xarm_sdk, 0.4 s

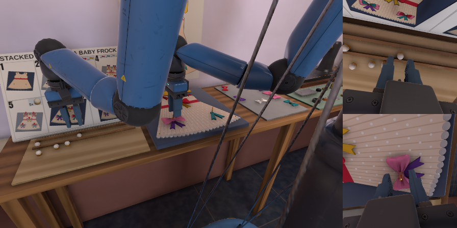R 362 92 59, 0 0 -100, -100 1 0, 33. L 423 431 61, 0 -1 -100, -4 -100 1, 24. Base. Camera -182 334 389, 80 -33 -50, -39 -92 -1
right.set_servo_cartesian([362.1, 91.7, 58.9, -179.9, 0.3, -90.5])
right.set_gripper_position(301)
left.set_servo_cartesian([423.4, 430.9, 60.7, 179.6, 0.0, -2.0])
left.set_gripper_position(214)
base.move(0.0, 0.0, 0.0)

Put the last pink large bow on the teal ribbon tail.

right.set_servo_cartesian([368.8, 8.8, 68.9, -180.0, 0.0, -77.7])
left.set_servo_cartesian([423.4, 430.6, 60.9, 179.7, 0.0, -2.0])
base.move(0.1, -0.1, 0.0)
